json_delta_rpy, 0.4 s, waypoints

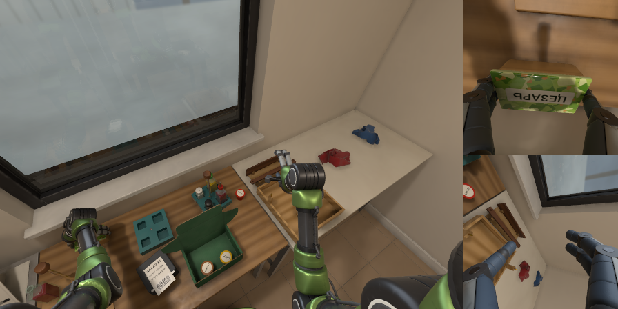R 582 -239 379, 91 0 -42, 42 0 91, 79, tips 0 -49 146, 12 47 147, -12 47 147. L 506 599 45, 18 9 -98, -40 92 1, 126, tips 0 73 146, 12 -73 147, -12 -70 147. Base. Camera 113 -7 971, 67 -7 -74, -10 -99 0

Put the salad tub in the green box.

{"right": {"rotation": {"roll": 0.0, "pitch": 0.4, "yaw": 0.0}, "thumb": {"thumb_x": 0.0, "thumb_y": -0.3, "thumb_z": 0.0}, "index": {"index_x": 0.0, "index_y": 0.4, "index_z": 0.0}, "middle": {"middle_x": 0.0, "middle_y": 0.4, "middle_z": 0.0}}, "left": {"position": {"x": -1.0, "y": -9.9, "z": 25.0}, "rotation": {"roll": -0.2, "pitch": -0.6, "yaw": 0.5}, "grip": 0.86, "thumb": {"thumb_x": 0.0, "thumb_y": -9.8, "thumb_z": 3.3}, "index": {"index_x": 0.0, "index_y": 7.4, "index_z": 2.9}, "middle": {"middle_x": 0.0, "middle_y": 8.7, "middle_z": 3.0}}, "base": {"forward": 0.2, "left": -0.1, "turn_left": 0.0}}
